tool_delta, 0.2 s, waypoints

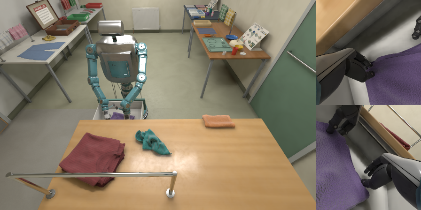R -478 1137 846, 9 94 -33, 24 -34 -91, 20, tips 15 29 124, 21 64 126, 4 65 126. L -302 1119 854, -8 91 40, -16 -41 90, 4, tips 16 -38 123, 22 -57 125, 4 -57 124. Base. Camera 1793, 0 72 70, 100 1 0

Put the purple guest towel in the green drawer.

R500499501500500501502t500498501i500500500m500501499 L488493500500501498496t500485495i499511496m500504498 B500500500
